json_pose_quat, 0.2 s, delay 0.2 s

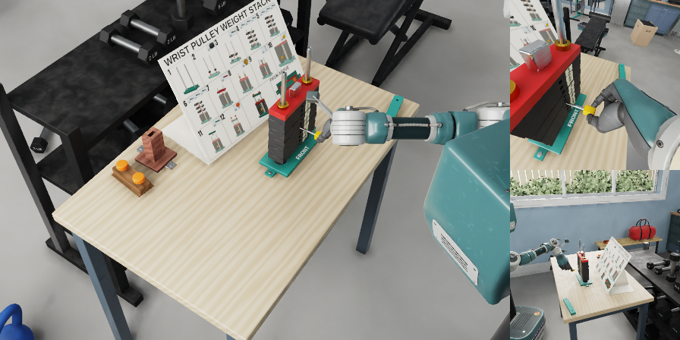R 572 -14 104, 40 23 -89, 50 -87 0, 5, tips 16 32 124, 16 59 125, 6 45 63, -10 43 56, -22 42 51. Base. Camera -263 581 1108, 60 -29 -75, -44 -90 0
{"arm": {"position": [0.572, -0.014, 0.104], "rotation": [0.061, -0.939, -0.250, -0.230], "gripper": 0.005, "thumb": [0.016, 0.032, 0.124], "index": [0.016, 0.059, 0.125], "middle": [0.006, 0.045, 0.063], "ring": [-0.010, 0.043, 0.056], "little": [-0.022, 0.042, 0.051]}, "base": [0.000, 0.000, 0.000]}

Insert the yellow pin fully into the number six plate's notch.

{"arm": {"position": [0.583, -0.007, 0.103], "gripper": 0.000, "thumb": [0.018, 0.052, 0.117], "index": [0.019, 0.041, 0.117], "middle": [0.006, 0.044, 0.063], "ring": [-0.011, 0.042, 0.056]}, "base": [0.000, 0.000, 0.001]}
